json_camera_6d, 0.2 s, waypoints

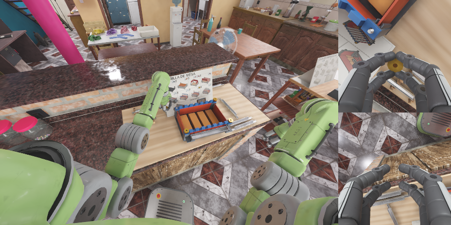R 524 152 582, 0 63 78, -100 7 -6, 14, tips 18 -15 147, 18 15 147, -18 15 147, -18 -15 147. L -20 -35 775, 9 50 86, -53 75 -39, 0, tips 19 9 145, 18 -6 146, -18 -6 146, -18 7 146. Base. Camera 1661, 0 -63 -78
{"right": {"position": [0.524, 0.152, 0.582], "rotation": [0.095, 0.776, -0.623, -0.995, 0.074, -0.061], "gripper": 0.014, "thumb": [0.018, -0.015, 0.147], "index": [0.018, 0.015, 0.147], "middle": [-0.018, 0.015, 0.147], "ring": [-0.018, -0.015, 0.147]}, "left": {"position": [-0.020, -0.035, 0.775], "rotation": [0.841, 0.426, -0.334, -0.535, 0.751, -0.387], "gripper": 0.000, "thumb": [0.019, 0.009, 0.145], "index": [0.018, -0.006, 0.146], "middle": [-0.018, -0.006, 0.146], "ring": [-0.018, 0.007, 0.146]}, "base": [0.000, 0.000, 0.000]}

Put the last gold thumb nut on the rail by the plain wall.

{"right": {"position": [0.525, 0.153, 0.582], "rotation": [0.095, 0.776, -0.623, -0.995, 0.073, -0.061], "gripper": 0.014, "thumb": [0.018, -0.015, 0.147], "index": [0.018, 0.015, 0.147], "middle": [-0.018, 0.015, 0.147], "ring": [-0.018, -0.015, 0.147]}, "left": {"position": [0.025, -0.053, 0.762], "rotation": [0.706, 0.552, -0.445, -0.698, 0.649, -0.302], "gripper": 0.000, "thumb": [0.019, 0.006, 0.144], "index": [0.018, 0.001, 0.143], "middle": [-0.018, 0.002, 0.142], "ring": [-0.018, -0.001, 0.142]}, "base": [0.000, 0.000, 0.000]}
